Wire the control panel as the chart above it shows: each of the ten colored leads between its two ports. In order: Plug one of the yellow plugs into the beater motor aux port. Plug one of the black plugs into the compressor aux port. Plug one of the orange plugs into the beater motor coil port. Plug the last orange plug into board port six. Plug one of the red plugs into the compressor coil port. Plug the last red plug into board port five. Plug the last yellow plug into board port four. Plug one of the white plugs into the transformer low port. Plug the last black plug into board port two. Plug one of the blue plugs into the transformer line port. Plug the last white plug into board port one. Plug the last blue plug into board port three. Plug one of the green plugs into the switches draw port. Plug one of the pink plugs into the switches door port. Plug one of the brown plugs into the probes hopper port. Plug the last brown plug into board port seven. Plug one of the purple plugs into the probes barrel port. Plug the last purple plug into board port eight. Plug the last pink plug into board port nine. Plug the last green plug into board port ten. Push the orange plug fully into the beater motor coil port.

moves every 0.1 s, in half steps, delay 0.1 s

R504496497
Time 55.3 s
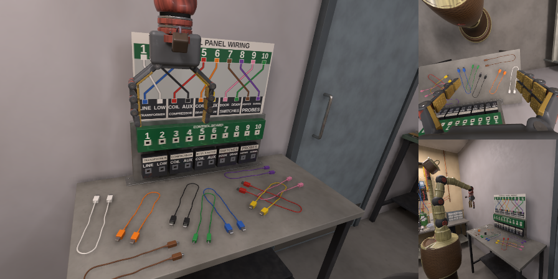C524 R484545372500600499404500471132e552455295

B503497500
B511488500
B521476500
B529467499
B534461499
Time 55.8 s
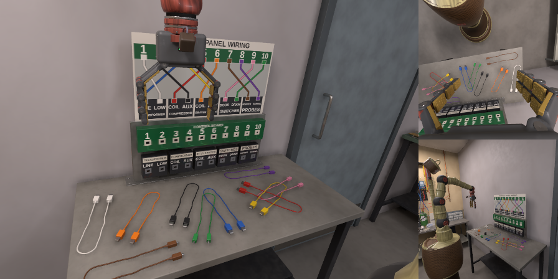C524 R488545378501600500404501471132e556455301

B535460499
B532463500
R496496489 B525471500
B515483500
hold
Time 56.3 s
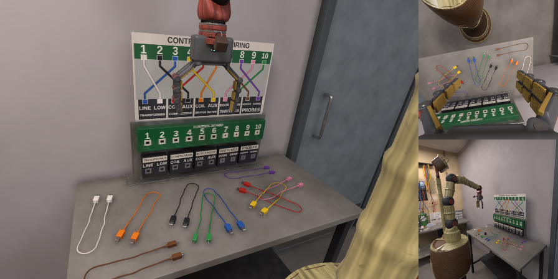C524 R502545400500600499404500472132e569455321

hold
hold
hold
hold
hold
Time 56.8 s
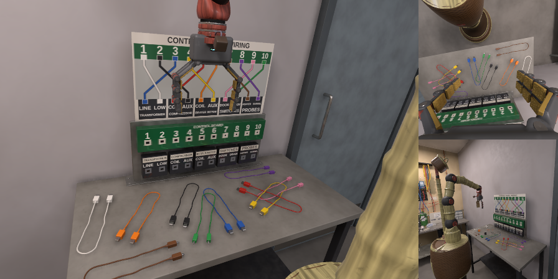C524 R501545399500600499404500472132e570455323

hold
hold
hold
hold
R509506504500500500460
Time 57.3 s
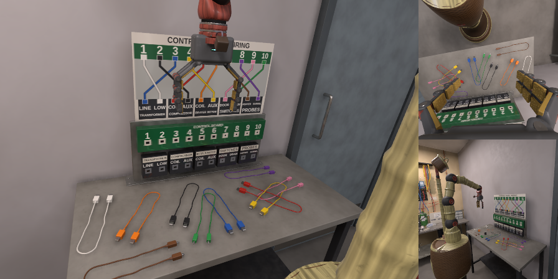C524 R502545399500600499404500472132e570455323

R518518511500498500460
R530536519500488500460
R538550528502474502500
R545562533504458501500
R549566536506448501500
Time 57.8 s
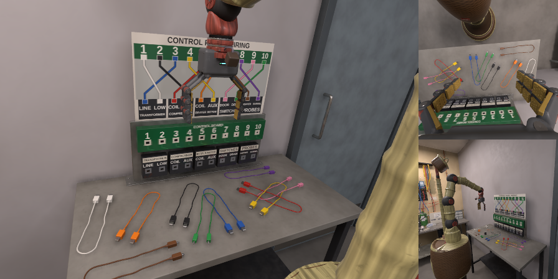C524 R507554404500600499409499460132e570455325

R549566536507444503500
R549566536507444503500
R549568536507442503460
R549568536505442503460
R548568538505444503460
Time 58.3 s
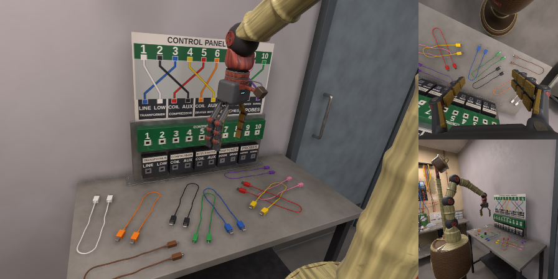C524 R519572414496600502440499420110e569457330

R547568536505444503460
R549568536503442504460
R549568536503442506460
R550568538503444506460
R549568536503444504460
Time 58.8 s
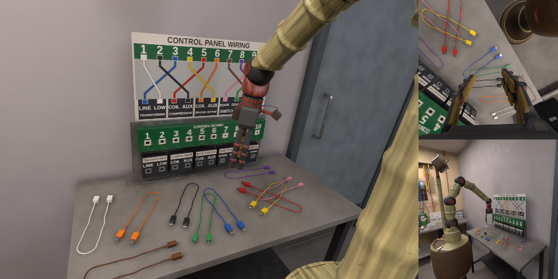C524 R531591424490600500488499401064e568461342

R547568536503442504500
R547568536501442504500
R547568534501442504500
R549568536501442504500
R549570534499442504500
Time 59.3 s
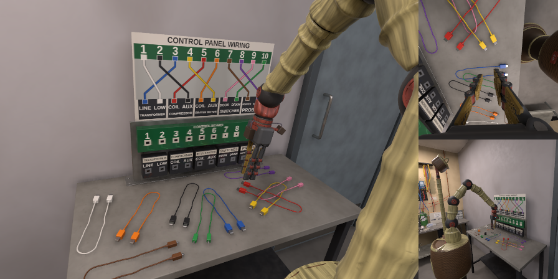C524 R544611435487599493544500410029e569471364

R547570534499444504500
R545572533498444502500
R542570531498444502500
R535562524500456502500
R525552516500472502500
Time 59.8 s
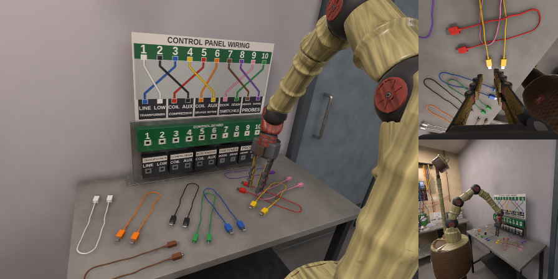C524 R555630444489598485580500440029e572485383

R516538507502486500500
R509526503502494498500
R502512500
R500506498
hold
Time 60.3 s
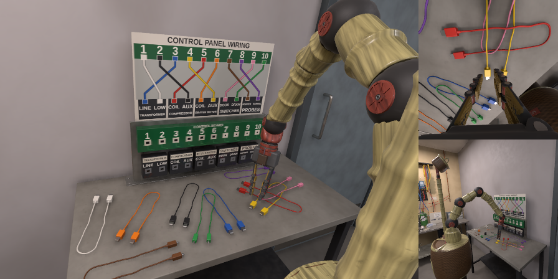C524 R557637445490598484584500446029e572489387

hold
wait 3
R502494498
hold
R502494498
hold
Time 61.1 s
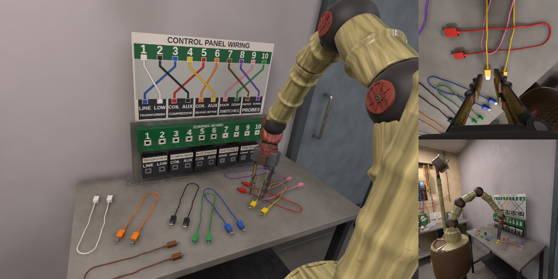C524 R557637445490598485584500446029e572489387

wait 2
R500500498
R500504498
R500512500498500502500
R500518500498502502500
R502526500
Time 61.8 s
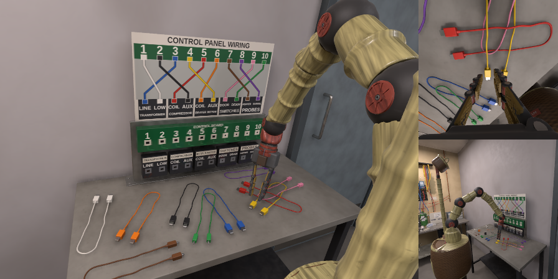C524 R557638445490598484584500446029e572490388

R500528500
R500524500
R500518500
R502512498
R501506496
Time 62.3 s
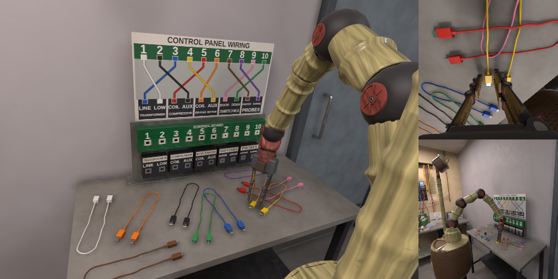C524 R557645446489598484583500445029e572495392

hold
hold
R500498498500502500471
hold
R502498498500500500500
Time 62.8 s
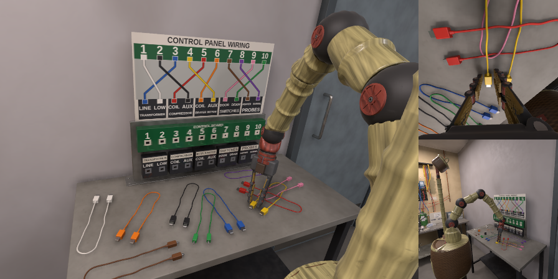C524 R557646445489598484583500444029e572495392

hold
hold
R500496498
hold
hold
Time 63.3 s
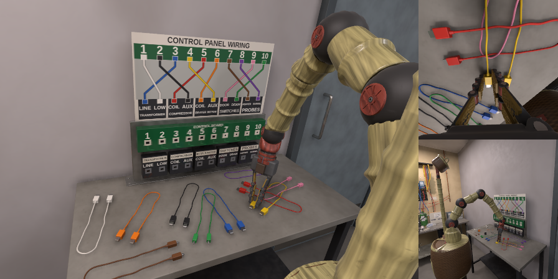C524 R557646445489598484583500444018e572495392

hold
hold
R504484501
R507466503
R511436506500506500500
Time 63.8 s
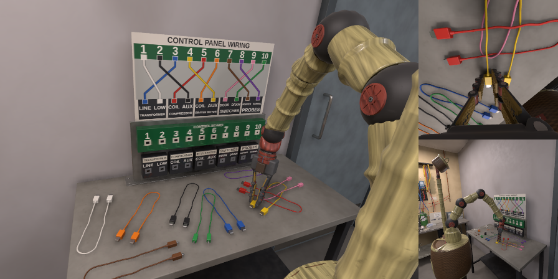C524 R557643446489598484583500444018e572494391

R514410508500512500500
R519384513500520500500
R521370514500524500500
R521364516498526500500
R521364516498526500500
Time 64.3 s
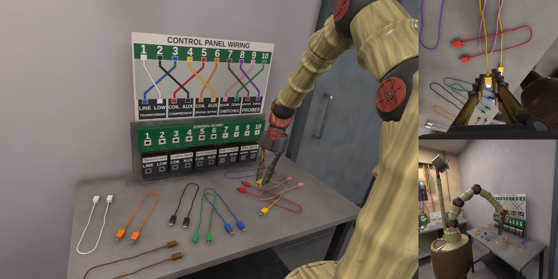C524 R561619449487598487574501433018e575483381

R521366516498526500500
R521366516498526500500
R521364516498526500500
R521364516498526500500
R523364516498528500500
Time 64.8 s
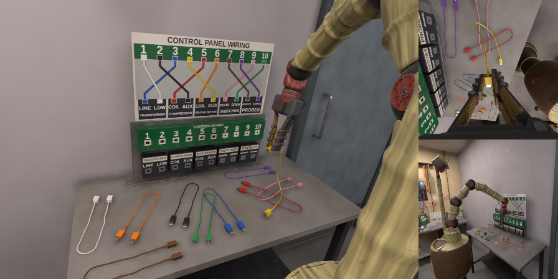C524 R566585453483598489556500417018e579471367

R521364516498528500500
R521364514500526502500
R521366514500526502500
R521364514500526500500
R521364514498526500500
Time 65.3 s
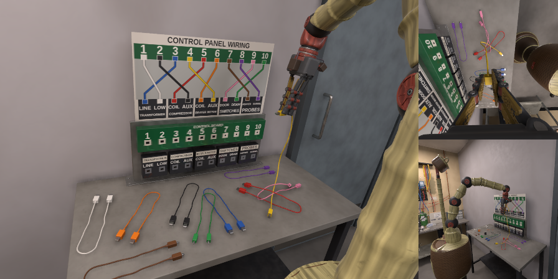C524 R572551458480598493535501406018e582465359

R519366515498526500500
R519366513498526500500
R518364511500528500500
R518368507500526500500
R515386503500522502500
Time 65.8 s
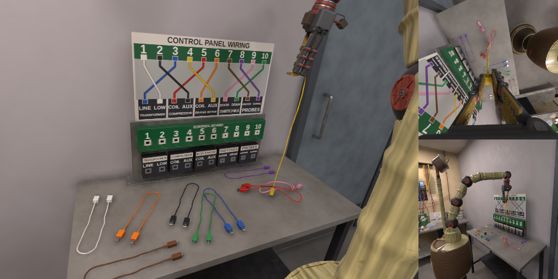C524 R577516462479598498512500401018e584464359

R511410502500518502500
R506438501500512500500
R502460500500506500500
R500480498
hold
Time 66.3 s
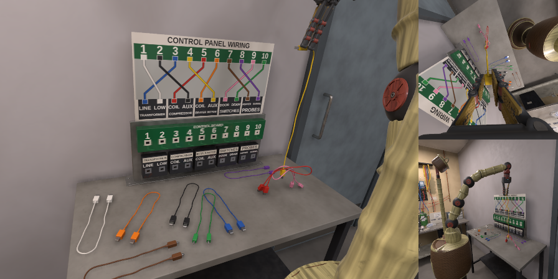C524 R579499463478598500501500400018e585465363

hold
hold
hold
hold
R497498496
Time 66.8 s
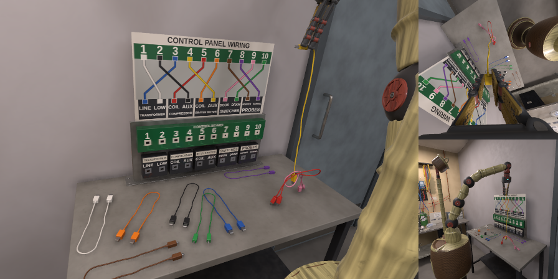C524 R579498463478598500501500400018e585465364

hold
hold
hold
hold
hold
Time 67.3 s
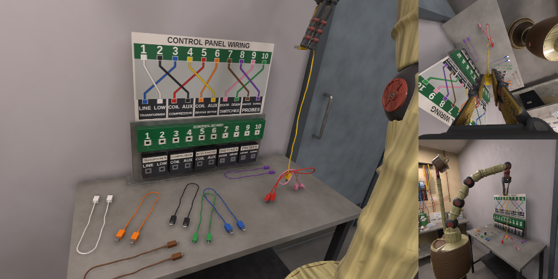C524 R579499463478598500501500400018e585465363

hold
hold
hold
hold
hold
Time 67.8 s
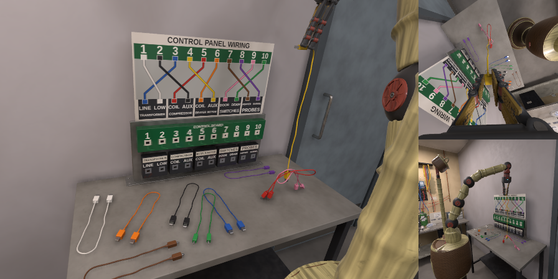C524 R579499463478598500501500400018e585465363

hold
hold
R501506496
R503518493500502500500
R507538493500512500500
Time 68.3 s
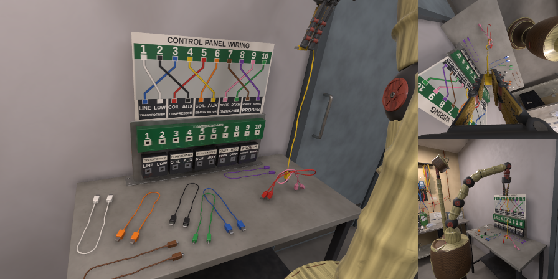C524 R579501462478598500500500400018e585465363

R509556492502522498500
R509574494502534498500
R504580501500542500500
R498582513500546500500
R490582522502546500500
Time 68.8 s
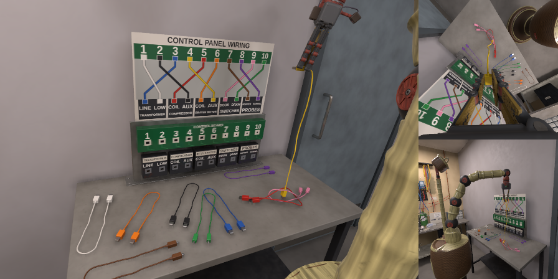C524 R581520463479598506470500405018e585462355

R481578532502546500500
R474574537502546500500
R469566544502546500500
R466562547502544500500
R467548545502534500500
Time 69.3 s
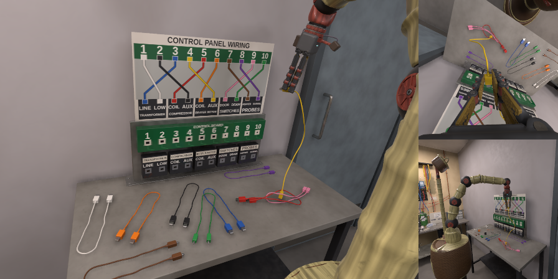C524 R575538473483598513437500422018e583464357

R474538535502520500500
R480522524
R488512512
R495502505500502502500
hold
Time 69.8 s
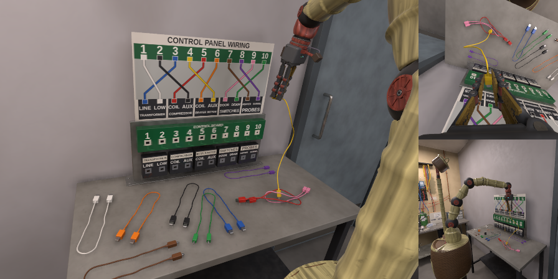C524 R570546480486598516428501431018e580467364

R500498498500500500500
hold
hold
hold
hold
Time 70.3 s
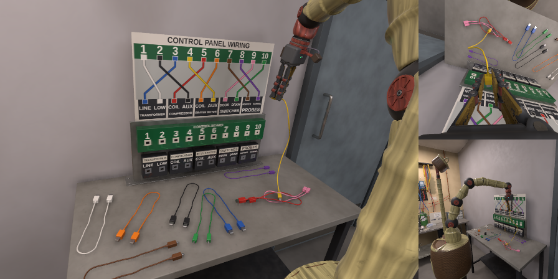C524 R570546480485598516428500431018e580467365

hold
hold
hold
hold
hold
